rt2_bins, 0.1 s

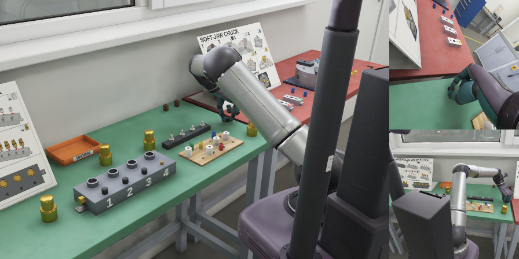R 612 -131 17, 0 0 -100, -38 -93 0, 4, tips 15 32 124, 16 58 126, 7 44 70, -10 40 62, -21 39 56. Base. Camera -491 683 644, 77 -47 -44, -51 -86 2

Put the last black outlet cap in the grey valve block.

0 127 131 136 128 128 129 255 128 128 128 128 128 128 128 128 128 128 128 127 128 128 128 128 128 128
